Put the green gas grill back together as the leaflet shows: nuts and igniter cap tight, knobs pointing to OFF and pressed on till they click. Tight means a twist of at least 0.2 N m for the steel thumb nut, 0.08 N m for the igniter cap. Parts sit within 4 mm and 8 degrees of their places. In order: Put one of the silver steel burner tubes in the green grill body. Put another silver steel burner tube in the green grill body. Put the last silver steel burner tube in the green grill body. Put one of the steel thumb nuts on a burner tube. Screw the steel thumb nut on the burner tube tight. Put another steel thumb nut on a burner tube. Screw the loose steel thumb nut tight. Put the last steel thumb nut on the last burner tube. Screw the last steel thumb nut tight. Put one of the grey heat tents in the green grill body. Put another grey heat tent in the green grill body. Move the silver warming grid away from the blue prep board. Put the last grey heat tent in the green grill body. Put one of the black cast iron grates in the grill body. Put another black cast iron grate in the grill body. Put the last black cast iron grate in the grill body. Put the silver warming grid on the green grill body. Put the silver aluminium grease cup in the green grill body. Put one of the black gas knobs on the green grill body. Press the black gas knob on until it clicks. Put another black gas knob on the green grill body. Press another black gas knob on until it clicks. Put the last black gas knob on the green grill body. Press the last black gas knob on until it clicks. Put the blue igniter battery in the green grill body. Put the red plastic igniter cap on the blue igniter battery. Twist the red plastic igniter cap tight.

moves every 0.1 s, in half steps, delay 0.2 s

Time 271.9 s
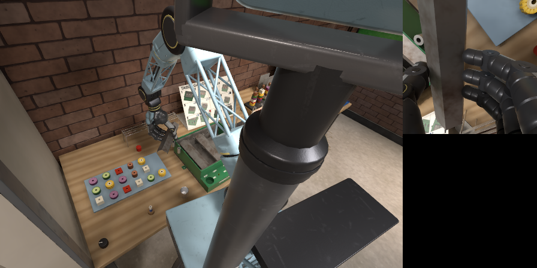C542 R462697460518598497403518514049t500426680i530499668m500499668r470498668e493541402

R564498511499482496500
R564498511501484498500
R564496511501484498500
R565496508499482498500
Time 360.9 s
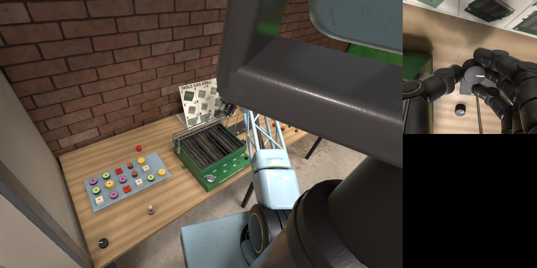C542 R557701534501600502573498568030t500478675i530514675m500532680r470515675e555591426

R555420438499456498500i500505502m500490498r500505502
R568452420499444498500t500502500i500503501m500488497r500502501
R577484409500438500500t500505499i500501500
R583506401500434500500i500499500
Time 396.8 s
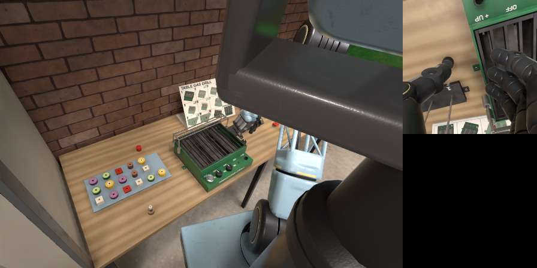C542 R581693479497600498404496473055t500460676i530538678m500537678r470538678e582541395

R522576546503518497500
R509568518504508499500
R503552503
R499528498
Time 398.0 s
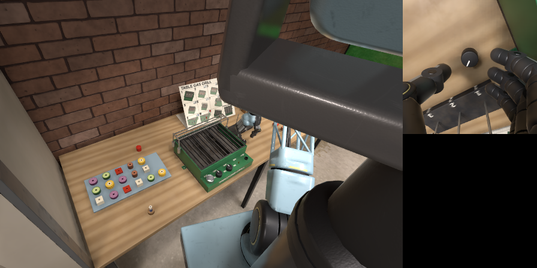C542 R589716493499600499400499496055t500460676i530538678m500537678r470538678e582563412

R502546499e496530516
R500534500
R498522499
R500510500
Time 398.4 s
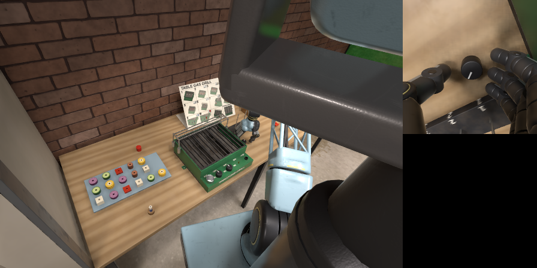C542 R590727493499600499400499497055t500460676i530538678m500537678r470538678e583571416

hold
hold
Rt500502500i500498500m500498500r500498500
Rt500506500i500495500m500494500r500495500
Rt500509500i500492500m500491500r500492500
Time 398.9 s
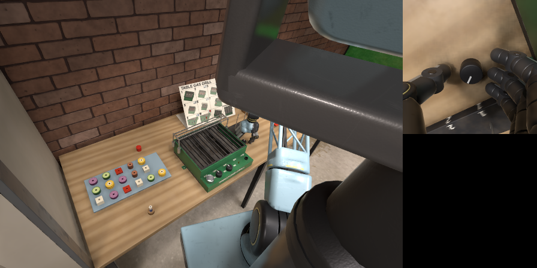C542 R590729493499600500400499497054t500460676i530538678m500537678r470538678e582573417

Rt500511500i500490500m500489500r500490500
Rt500511500i500490500m500494500r500490500
Rt500506500i500495500m500494500r500495500
Rt500501500i500499500m500499500r500499500
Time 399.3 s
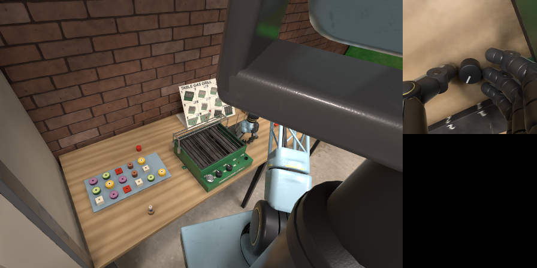C542 R590729493499600500400499497036t500469676i530528678m500527678r470529678e582573417

Rt500508497i500498499m500494498r500498499
Rt500516494i500493498m500489497r500493498
Rt500521492i500490497m500487496r500491497
R500496500m500485496
R500474500t500517494i500495498m500481494r500495498
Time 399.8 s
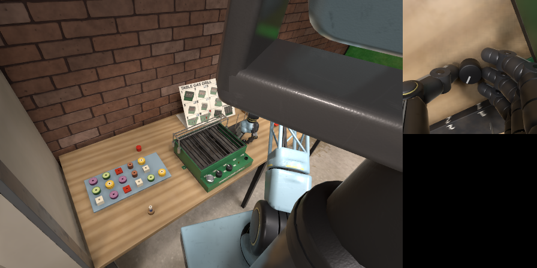C542 R589729493499600500400499497031t500473675i530523677m500527679r470523677e582573417

R500448500t500512496i500498500m500479494r500497500
R500420500t500509498i500500501m500482495r500499501
R499402496t500507498i500501501m500483495r500501501
R495390489500494500500t500505499i500502501m500484496r500503501
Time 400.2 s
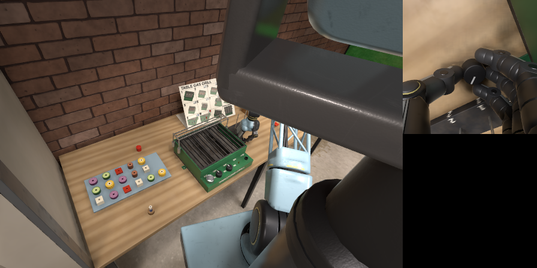C542 R590723493499600500400499497029t500479674i530515675m500531680r470515675e582569415

R490388474498486501500t500503499i500503501m500485496r500504501
R480408439499470502500t500502500i500504501m500487496r500504501
R472438410499456502500t500502500i500504501m500488497r500503501
R466468391497446503500t500502500
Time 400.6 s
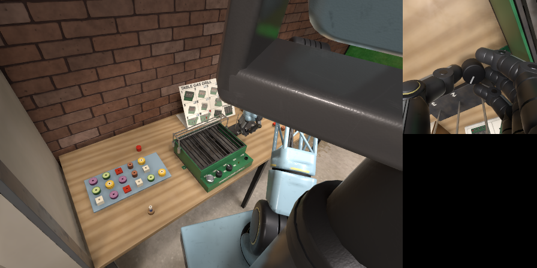C542 R588701490499600500400499492031t500477675i530517676m500531680r470517676e581553406

R462490384497442503500t500504499m500487497
R459502381497440503500r500501500e506450448
R461504380496440501500m500490497
R463518388496444501500
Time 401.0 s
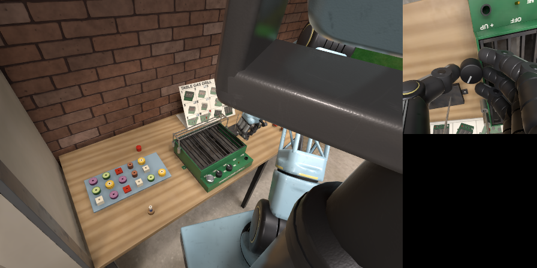C542 R581692469497600499410497456031t500474676i530520677m500528679r470520677e584538391

R466538399497450503500
R477560430497464503500
R486568460496480501500t500507498m500489497
R493562483498492501500
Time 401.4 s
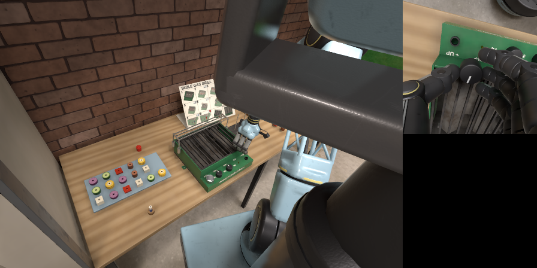C542 R573697445498600497436496424031t500473676i530520677m500528679r470521677e584531384

R499544496
R499522498500500500500
R500506500
hold
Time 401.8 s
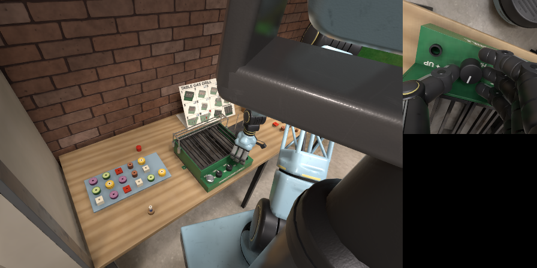C542 R571709440497600496443495418031t500473676i530520677m500528679r470521677e585537391

hold
hold
R501504502500498500500
R501508502502496499500
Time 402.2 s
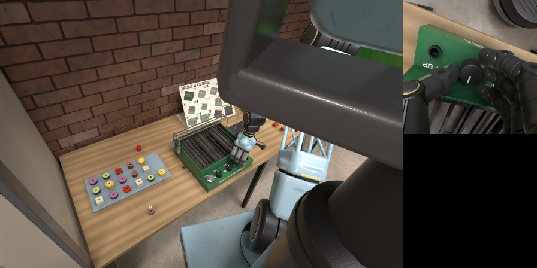C542 R571710440497600496443495418031t500473676i530520677m500528679r470521677e585538391

R501510502
R500508500
R500506500
R500506500
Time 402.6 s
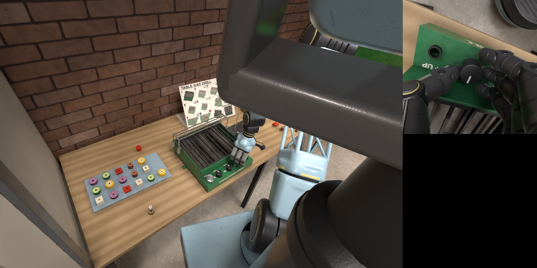C542 R571712440498600496445496417031t500473676i530520677m500528679r470521677e585539392

hold
R498504499
R499504498
R500506500
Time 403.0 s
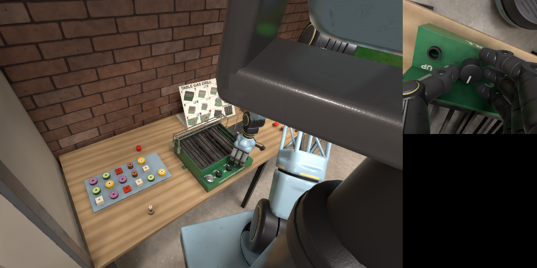C542 R572713440498600496445496417031t500473676i530520677m500528679r470521677e585540393

R500508500
R500510500
R500510500
R500508500
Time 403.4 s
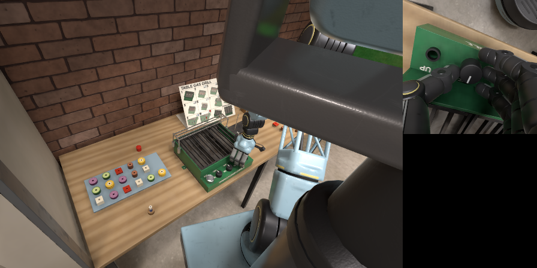C542 R571715440498600496445496417031t500473676i530520677m500528679r470521677e584541394

R500504500
hold
hold
hold
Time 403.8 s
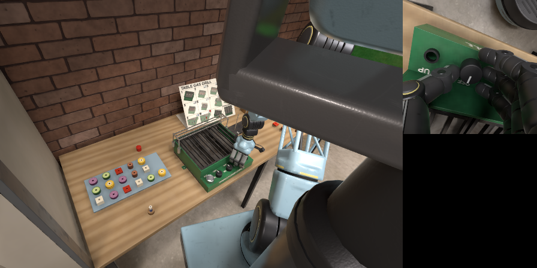C542 R571716440498600496445496417031t500473676i530520677m500528679r470521677e584542395

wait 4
Rt500504499m500493498
Rt500501500m500499500
Rt500499500m500501500
Ri500501500r500501500
Rt500499500i500502500r500502500
Rt500498500i500502500m500501500r500502500
Rt500495500i500505500m500504500r500505500
Rt500492500i500509501m500506499r500508501
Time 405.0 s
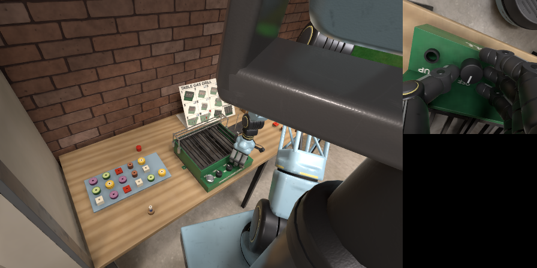C542 R572716440498600496445496417034t500472676i530522677m500530679r470522677e584542395

Rt500492500m500503499r500508501
Rt500493499i500506500m500500499
Ri500503500m500498499
Rt500499500m500498500r500502500
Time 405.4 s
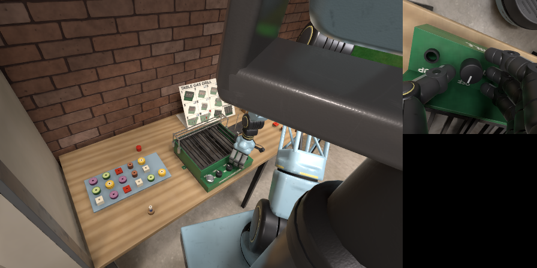C542 R572716440498600496445496417046t500465676i530530678m500534678r470530678e584542395

R500492500t500502500
R500476500
R496464495t500502500
R489468484498500501500t500502500
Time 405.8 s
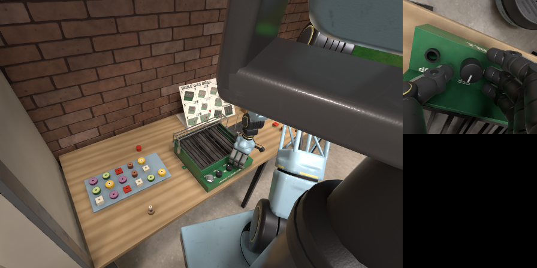C542 R572715440498600496445496417045t500464676i530531678m500532678r470532678e584541395

R482480474494500502500
R480492468493500504500
R484500473
R492510486
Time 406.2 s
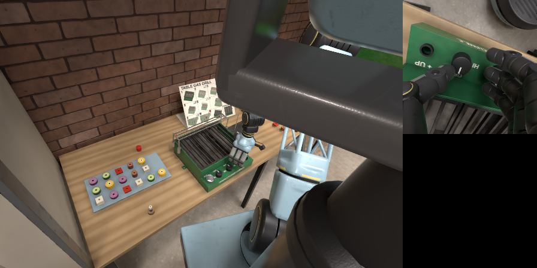C542 R569709436497600494445493417043t500466676i530531678m500532678r470532678e584537390

R496516495498500501500
R500514500
R499516498t500499501
R499518498
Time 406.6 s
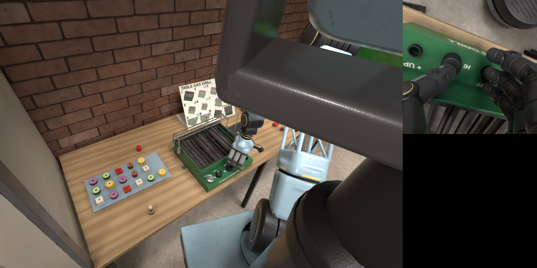C542 R567710434496600493445492417042t500467675i530531678m500532678r470532678e584537390

R499518496
Rt500497502
Rt500496502
Rt500495503
